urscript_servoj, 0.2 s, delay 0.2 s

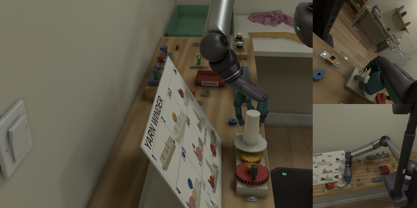R joints -15 84 65 74 -35 65 -115, 317 449 74, 2 21 -98, -100 3 -1, 18, tips 15 23 124, 15 70 125, 7 43 74, -10 40 65, -21 39 60. Torso joints 810. Base. Camera 407 1445 673, 15 -86 -48, -99 -15 -3
servoj([-0.2622, 1.4616, 1.1339, 1.2892, -0.6058, 1.1361, -2.0035])
rq_move(206)
set_thumb([0.015, 0.023, 0.124])
set_index([0.015, 0.070, 0.125])
set_middle([0.007, 0.043, 0.074])
set_ring([-0.010, 0.040, 0.065])
set_little([-0.021, 0.039, 0.060])
set_torso([0.810])
set_base([0.000, 0.000, 0.0000])

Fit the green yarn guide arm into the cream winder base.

servoj([-0.2318, 1.3391, 1.2131, 1.3258, -0.5519, 1.2228, -1.9377])
set_thumb([0.015, 0.024, 0.124])
set_middle([0.006, 0.044, 0.073])
set_ring([-0.010, 0.040, 0.066])
set_torso([0.811])
set_base([0.000, 0.000, -0.0002])
